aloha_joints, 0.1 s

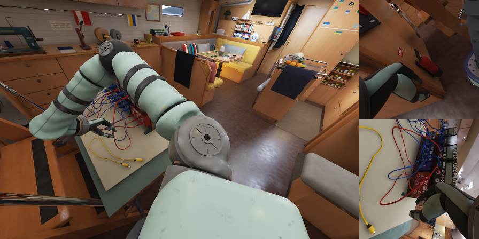R joints 109 54 -124 97 137 -124 151, 422 -344 990, -60 -25 -76, 38 -93 0, 10, tips 13 23 104, 13 56 105, 6 36 62. L joints -27 31 -24 74 8 3 14, 131 339 537, 0 0 -100, -99 17 0, 13, tips 13 -21 105, 13 -57 105, 5 -37 62. Torso joints 281. Base. Head -72 40. Camera 62 -80 1417, 17 -73 -66, -95 -30 8
[-0.467, 0.536, -0.413, 1.295, 0.140, 0.057, 0.244, 0.16, 0.013, -0.021, 0.105, 0.013, -0.057, 0.105, 0.005, -0.037, 0.062, 1.895, 0.938, -2.172, 1.686, 2.385, -2.163, 2.639, 0.13, 0.013, 0.023, 0.104, 0.013, 0.056, 0.105, 0.006, 0.036, 0.062, 0.281, 0.000, 0.000, 0.000, -1.264, 0.703]

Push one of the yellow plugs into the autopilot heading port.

[-0.469, 0.536, -0.412, 1.296, 0.140, 0.057, 0.243, 0.16, 0.013, -0.021, 0.105, 0.013, -0.057, 0.105, 0.005, -0.037, 0.063, 1.848, 0.854, -2.216, 1.664, 2.496, -2.080, 2.772, 0.13, 0.012, 0.023, 0.104, 0.012, 0.055, 0.106, 0.006, 0.036, 0.062, 0.281, 0.000, 0.000, 0.000, -1.264, 0.703]
